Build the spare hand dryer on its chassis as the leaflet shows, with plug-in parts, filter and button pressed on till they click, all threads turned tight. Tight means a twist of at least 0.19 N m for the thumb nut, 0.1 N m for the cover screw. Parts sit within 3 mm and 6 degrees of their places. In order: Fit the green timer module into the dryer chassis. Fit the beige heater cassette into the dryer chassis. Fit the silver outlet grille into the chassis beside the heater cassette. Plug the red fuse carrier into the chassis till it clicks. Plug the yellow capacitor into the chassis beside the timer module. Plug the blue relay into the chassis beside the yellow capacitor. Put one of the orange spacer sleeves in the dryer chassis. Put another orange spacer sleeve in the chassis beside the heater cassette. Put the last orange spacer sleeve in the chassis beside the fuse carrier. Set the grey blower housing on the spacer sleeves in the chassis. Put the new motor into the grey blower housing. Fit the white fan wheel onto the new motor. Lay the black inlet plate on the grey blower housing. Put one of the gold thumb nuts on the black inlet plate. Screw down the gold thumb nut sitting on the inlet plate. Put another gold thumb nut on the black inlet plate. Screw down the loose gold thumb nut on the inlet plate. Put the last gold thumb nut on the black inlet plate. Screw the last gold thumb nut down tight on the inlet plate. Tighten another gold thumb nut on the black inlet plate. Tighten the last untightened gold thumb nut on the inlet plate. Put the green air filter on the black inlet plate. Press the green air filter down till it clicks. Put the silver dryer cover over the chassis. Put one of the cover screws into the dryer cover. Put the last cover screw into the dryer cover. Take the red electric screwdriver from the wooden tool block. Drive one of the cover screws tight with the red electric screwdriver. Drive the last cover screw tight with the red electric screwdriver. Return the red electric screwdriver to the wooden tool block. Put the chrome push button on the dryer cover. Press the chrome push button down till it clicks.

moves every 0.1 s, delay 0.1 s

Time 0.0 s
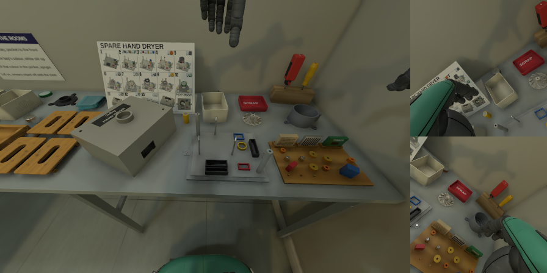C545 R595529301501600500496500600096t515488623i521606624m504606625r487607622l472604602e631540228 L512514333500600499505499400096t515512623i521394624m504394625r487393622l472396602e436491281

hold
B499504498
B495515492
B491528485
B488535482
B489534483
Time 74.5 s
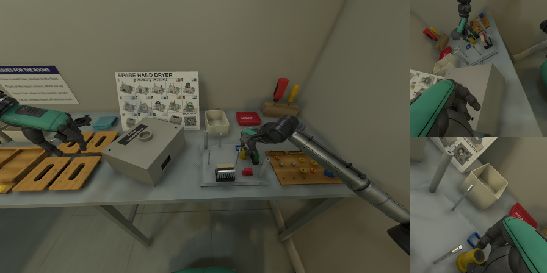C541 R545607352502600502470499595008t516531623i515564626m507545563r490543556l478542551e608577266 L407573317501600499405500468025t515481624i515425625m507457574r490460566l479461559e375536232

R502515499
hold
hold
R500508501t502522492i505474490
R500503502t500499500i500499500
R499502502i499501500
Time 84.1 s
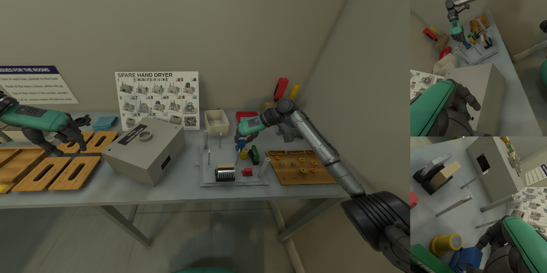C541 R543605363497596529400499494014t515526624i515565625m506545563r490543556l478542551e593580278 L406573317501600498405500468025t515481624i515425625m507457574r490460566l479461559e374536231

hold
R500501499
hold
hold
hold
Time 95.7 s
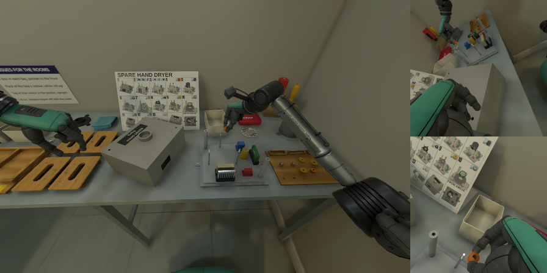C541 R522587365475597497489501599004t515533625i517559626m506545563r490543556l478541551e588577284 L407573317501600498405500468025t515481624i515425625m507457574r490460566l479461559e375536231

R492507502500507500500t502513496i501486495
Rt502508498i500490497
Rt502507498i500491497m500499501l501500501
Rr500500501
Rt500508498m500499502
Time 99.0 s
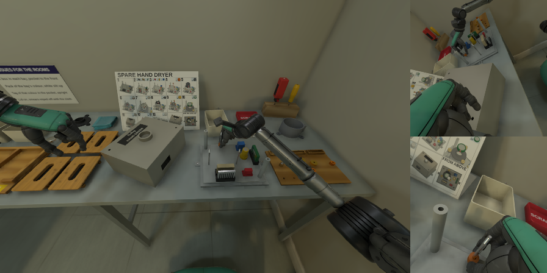C541 R521611366474597502495497600004t516532625i516559626m506544565r490543557l478541552e588586276 L407573317501600498405500468025t515481624i515425625m507457574r490460566l479461559e374536231

Rt500517495i503483494r500501499
Ri502484494
Rt500516495
Rt500512497i501488496
R501502500t500504499i501496499
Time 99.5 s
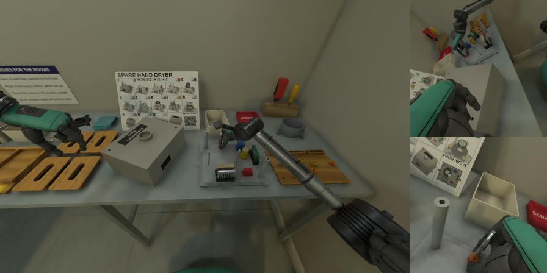C541 R521613366474597502495497600004t516533625i516559626m506545563r490543556l478541551e588586275 L407573317501600498405500468025t515481624i515425625m507457574r490460566l479461559e374536232

R501503500t500499500i501500500
Rt500499500i501501500
Rt500498500i501502500
Rt499497500i500502500
R500501500t499493500i500505500m500500502r500499501l500499501
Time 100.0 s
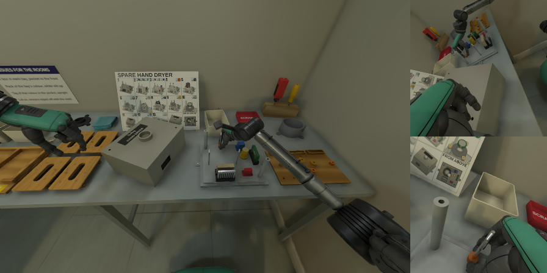C541 R521613366474597502495497600006t517532625i517561626m506545563r490543556l478541551e588586275 L407573317501600498405500468025t515481624i515425625m507457574r490460566l479461559e374536232

R501492499t498487499i499510499r500498504
R504481498t498485499i499510499m500499505l501498505
R515469494t499492499m500500506r500499507l501499504
R528464489t500499500i499503500m500500506r500499505
R540470485499499500500m500500505r500499505l500501503e533485487
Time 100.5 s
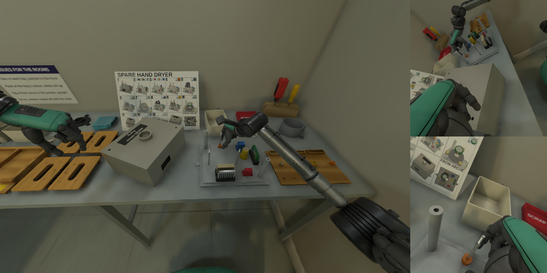C541 R524606365475597502496497600025t515518624i516572625m506545568r490541561l478539555e590584275 L407573317501600498405500468025t515481624i515425625m507457574r490460566l479461559e374536231

R548480483t500502500m500499504r500500502
R552489481m500500502r500500502l500500502
R553496480t500501500m500500501l500500501
R553500480499500500500m500499501
R553504481498500500500m500499501l500500501
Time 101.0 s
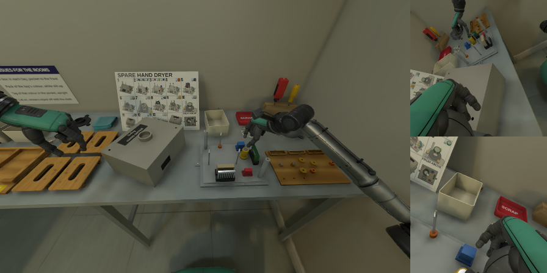C541 R549597356474597501495497600024t515520624i515573625m506544573r490540566l478540558e609577263 L406573317501600498405500468025t515481624i515425625m507457574r490460566l479461559e374536231

R553506481
R553508481
R552509481499500500500l501499501
R552510481
R550511482499500499500e512477470
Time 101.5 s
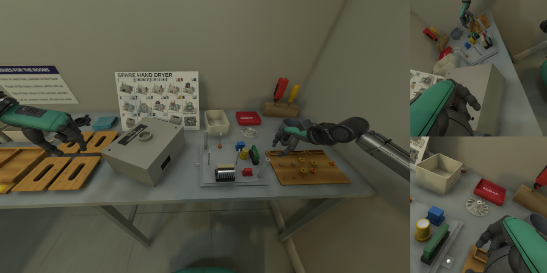C541 R580600345474597500495499600023t515521624i515573625m506543574r490540566l479539559e627559240 L406573317501600498405500468025t515481624i515425625m507457574r490460566l479461559e374536231

R549512482e502500472
R549513482e496516474
R549513482e494517478
R539512485e495512485
R527508490499500499500e496508492
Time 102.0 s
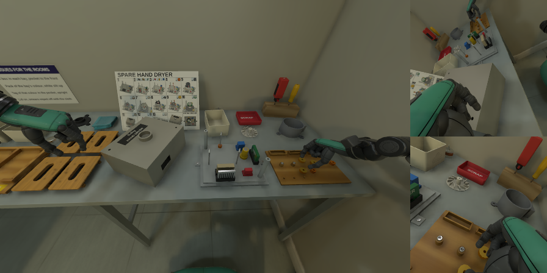C541 R604606336474597499495500600023t515521624i515573625m506543574r490540566l479539560e626563228 L406573317501600498405500468025t515481624i515425625m507457574r490460566l479461559e374536231

R514505495e498504497
hold
R500500500
hold
hold
hold
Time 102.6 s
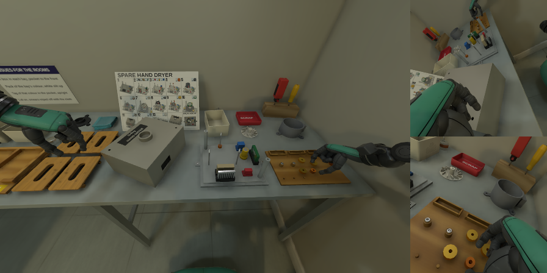C541 R611609334475597498494501600023t515521624i515573625m506543574r490540566l479539560e625565226 L406573317501600498405500468025t515481624i515425625m507457574r490460566l479461559e374536231

hold
R499500500
hold
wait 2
R500507500t500504500i500495500
R500514500
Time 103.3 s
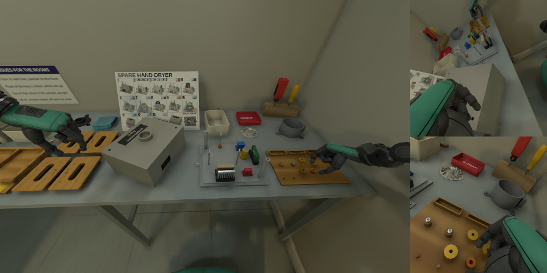C541 R611609334475597498494501600023t515521624i515573625m506543574r490540566l479539560e625565226 L406573317501600498405500468025t515481624i515425625m507457574r490460566l479461559e374536231

R500515500t500504500i500495500
R500511500t500503500i500495500
R500507500t500503500i500495500
Rt500503500i500495500
Rt499503500i500495500
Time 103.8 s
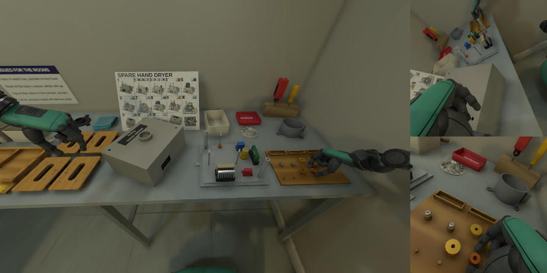C541 R611615334475597498494500600013t516527624i515565626m506543574r490540566l479539560e625566226 L407573317501600498405500468025t515481624i515425625m507457574r490460566l479461559e374536232

Rt499504500i500494500
Ri500493499
Rt500504500i501492499
Rt500504500i501493499
Rt500501500i500497499
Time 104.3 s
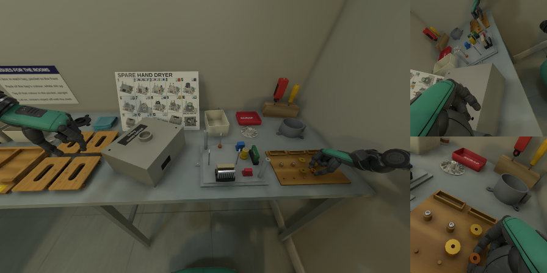C541 R611615334475597498494500600006t515530624i516560626m506543574r490540566l479539560e625566226 L406573317501600498405500468025t515481624i515425625m507457574r490460566l479461559e374536232

Rt501506498i501492497m500500499r500500498l500500499
Rt501512496i502488495m500500497r500500497l500500497
Rt501514496i502486495l501500497
R500500500m500500497r500500497
Rm500500497r500500497l501501497
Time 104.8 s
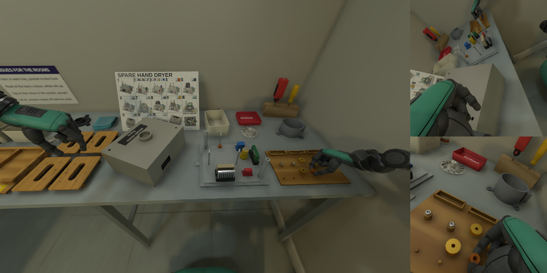C541 R611615334475597498494501600004t515531624i516558625m506543571r490540563l479539557e625566226 L407573317501600498405500468025t515481624i515425625m507457574r490460566l479461559e374536232

Rt501509497i502491497m500500497
Rt501505499i501495499m500500497r500500497l500500498
Rm500500497r500500497l500500498
Rt501506499m500500497r499501498
Rl500501499
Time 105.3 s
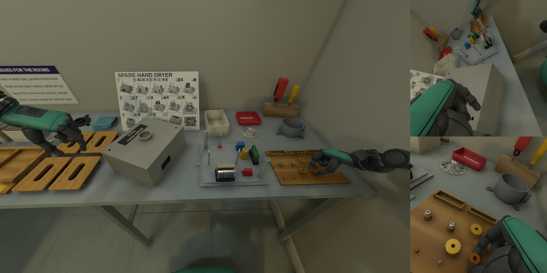C541 R611615334475597498494501600005t515531624i516558626m507544567r491540559l479540553e625566226 L406573317501600498405500468025t515481624i515425625m507457574r490460566l479461559e374536232

Rm500501499
Rr500502499
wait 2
Re498505499
Re494513499
Re490519500
Rt501508498i501493498m500500499
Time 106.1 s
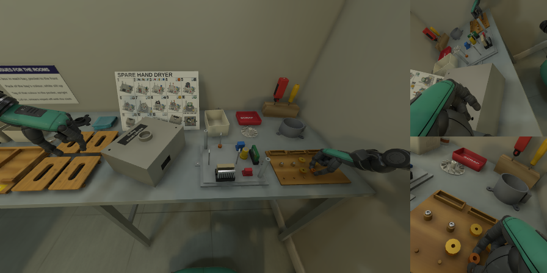C541 R611615334475597498494501600006t515531624i516559626m507545565r490542558l479541553e624569226 L407573317501600498405500468025t515481624i515425625m507457574r490460566l479461559e374536232

Rt501507498
Rt501506498i501494498
hold
hold
Rm500500501
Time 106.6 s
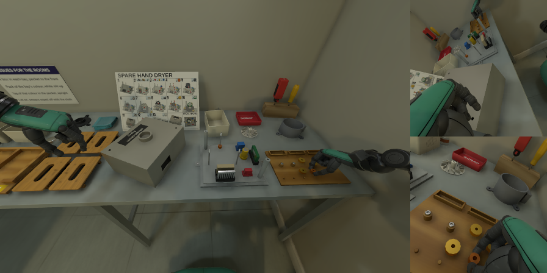C541 R611615334475597498495501600006t515531624i516558626m507545565r490542558l479541553e622572226 L406574317501600498405500468025t515481624i515425625m507457574r490460566l479461559e374536232

R498496500
R493487501
R484477502
R468470503
R455468503t501507499
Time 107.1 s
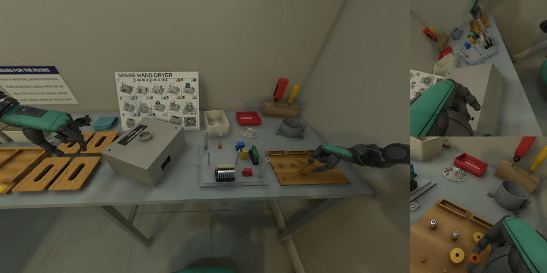C541 R604607335475597498495501600006t515531624i516558626m507545565r490542558l479541553e623570227 L406573317501600498405500468025t515481624i515425625m507457574r490460566l479461559e374536232

R447471503
R444475504t501508498i501492497m500500499l500501499
R443478504500500501500t501510497i501490497m500500498r500500499
R443480504t501511496i501489496l500501499
R442481504t501512496i502488496r500501499l500500499e498496533
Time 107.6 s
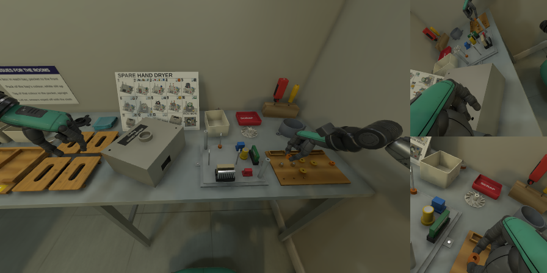C541 R577595336476597498495501600005t516532624i516558626m507545564r490542557l478542552e626564235 L406573317501600498405500468025t515481624i515425625m507457574r490460566l479461559e374536232

R442483504t501513496i502486495m500500499e487516538
R441484504r500501499
R441486505
R440487505
R440489505
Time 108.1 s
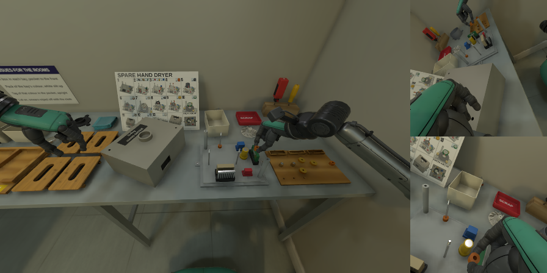C541 R543586338475597498495500600005t516532624i516558625m507545563r490543556l478541551e614573261 L406573317501600498405500468025t515481624i515425625m507457574r490460566l479461559e374536231

R440492504
R440496504t501512497i502488496
R441501504t500507498i501493497
R449507504t500506499i501494498
R466513502m500500501r500499500
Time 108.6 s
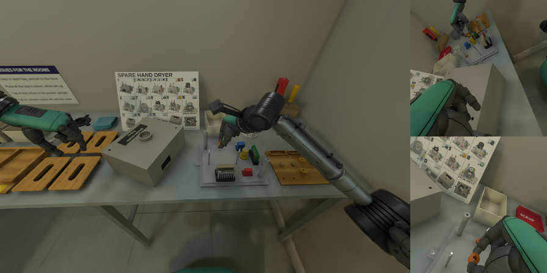C541 R514584340475597498495500600005t516531624i516558625m507545563r490543556l478541551e595579277 L407573317501600498405500468025t515481624i515425625m507457574r490460566l479461559e374536231

R483514501t500508498i501492498
R494509500t500507498i501493498m499500500
Rt500506498i501494498
Rm500500501r499500501l501500501
hold
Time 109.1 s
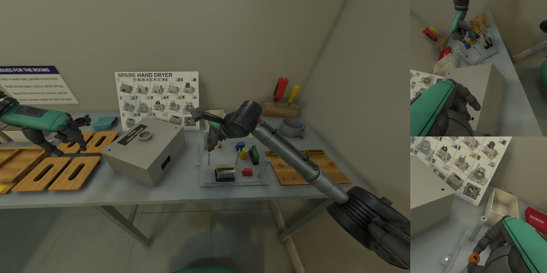C541 R507589341475597499496500600006t515531624i516559625m506545563r490542556l478541551e587581280 L406573317501600498405500468025t515481624i515425625m507457574r490460566l479461559e374536232

Rt501506499
hold
hold
R501500500
hold
hold
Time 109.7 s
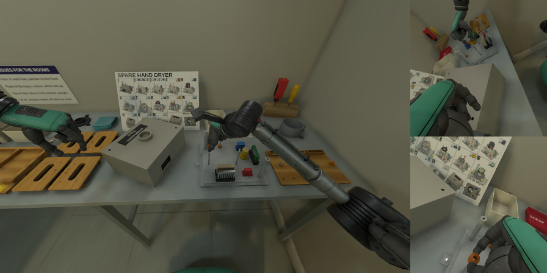C541 R507589341475597499495500600006t515531624i516559625m507545565r490543557l478541552e588581280 L406573317501600498405500468025t515481624i515425625m507457574r490460566l479461559e374536231

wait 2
R501499500500500501500
R501501500
R501504499500500501500
R500505499
R500505500
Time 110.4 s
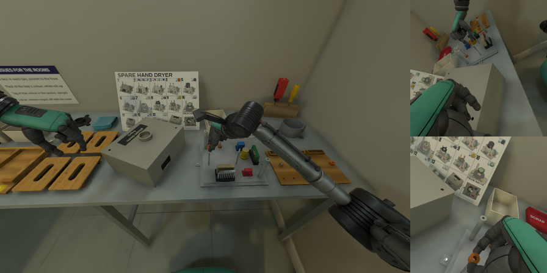C541 R508590341474597499495500600006t515531624i516559625m507545565r490543557l478541552e589582279 L406573317501600498405500468025t515481624i515425625m507457574r490460566l479461559e374536231

R500505500
R500505500
R500503500
hold
hold
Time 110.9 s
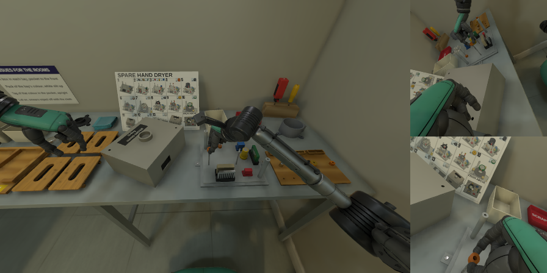C541 R507592341474597499495500600006t515531624i516559625m507545565r490543557l478541552e589583278 L406573317501600498405500468025t515481624i515425625m507457574r490460566l479461559e374536231

R500504500
R500510500
R500521499
R500532499
R500536500e506508488
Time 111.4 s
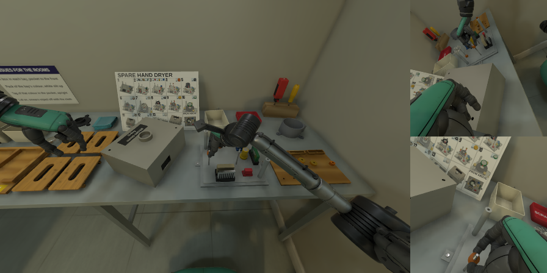C541 R507599341474597499495500600006t515531624i516559625m507545565r490543557l478541552e589584276 L407573317501600498405500468025t515481624i515425625m507457574r490460566l479461559e374536231

R500534500
R500526500
R501517500
R500509499
R500503499
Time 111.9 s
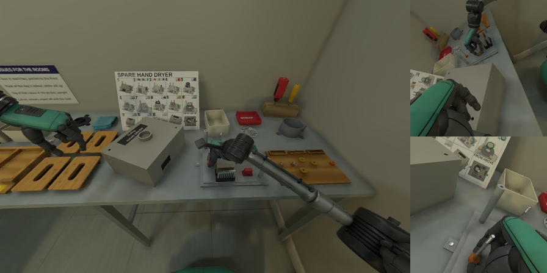C541 R508613341474597499495500600006t516531624i516559625m507545565r490543557l478541552e591588270 L407573317501600498405500468025t515481624i515425625m507457574r490460566l479461559e374536231

hold
hold
Rt500505499i501496499
R500500500t500502500i500499500
Rt500499500i500501500
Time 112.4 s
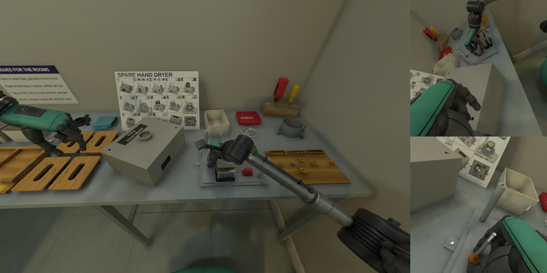C541 R508613341474597499495500600006t516531624i516559625m507545565r490543557l478541552e591588270 L406573317501600498405500468025t515481624i515425625m507457574r490460566l479461559e374536231

Rt500498500i500501500
Rt500497500i500501500
R500499500t500497500i499502500
R500489500t500494500i499508500m500500501r500499501l500499501
R501476500t500490500i499512500m500498504r500498504l500498504
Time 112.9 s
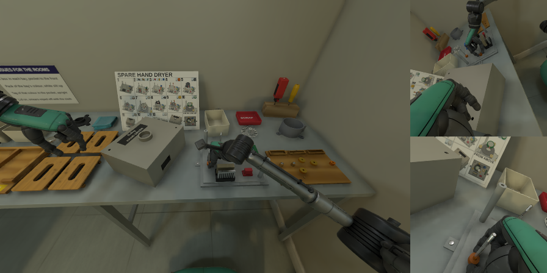C541 R508612341474597499495500600012t515527624i515563626m507545565r490542558l478541552e591588271 L406573317501600498405500468025t515481624i515425625m507457574r490460566l479461559e374536231

R507461500500501500500t500493500m500499503r500500504l500499503
R517452500500503500500t500497500r500499503
R531455500500505500500m500500506r500500502l501500502
R543464500500507499500r500500502e525482496
R552475500500509499500r500500502l500500502e532482487
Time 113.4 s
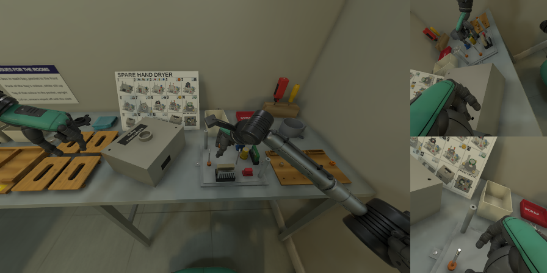C541 R520591341474597501503500600022t515521624i515573626m507543572r490541563l479540557e597581273 L407573317501600498405500468025t515481624i515425625m507457574r490460566l479461559e374536231

R557484500500510500500r500500502l500500502
R559493500499510500500r500500502
R559497500499510499500r500500502
R559501500500510499500l501500501
R559504500500510499500r500499501
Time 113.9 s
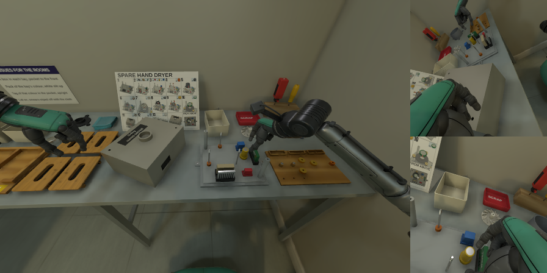C541 R548586341475597505519500598022t515521624i515573626m507543574r490541565l478540559e612574262 L406573317501600498405500468025t515481624i515425625m507457574r490460566l479461559e374536231

R559507500500510500500
R558509500500510500500
R558511500500511499500e521465468
R558512500500511499500e516468471
R558512500500510499500e508487473
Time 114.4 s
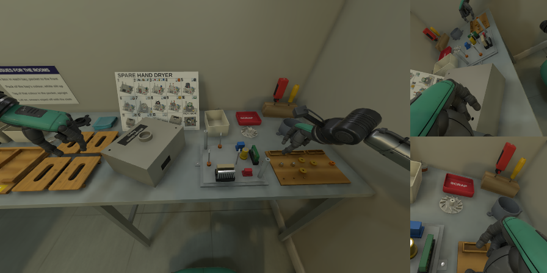C541 R579591342477597511538499593022t515521624i515573626m507543574r490540566l479540559e626560244 L406573317501600498405500468025t515481624i515425625m507457574r490460566l479461559e374536232

R557514500500510499500
R558515501500510499500
R559516500500510499500
R558517500500510499500
R557518500500511499500e497507493
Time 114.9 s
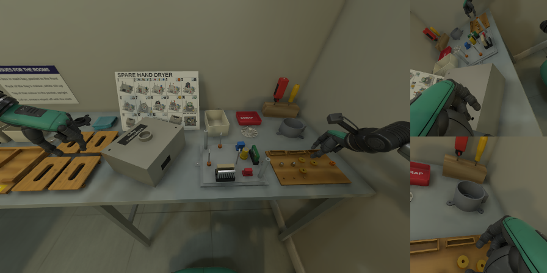C541 R614599343479597515555499583022t515521624i515573626m507543574r490540566l479540559e626563231 L406573317501600498405500468025t515481624i515425625m507457574r490460566l479461559e374536231

R555518500499510499500e499503496
R552517500500509499500e499502499
R541514500500508500500
R528509500500506500500
R514505499500503499500
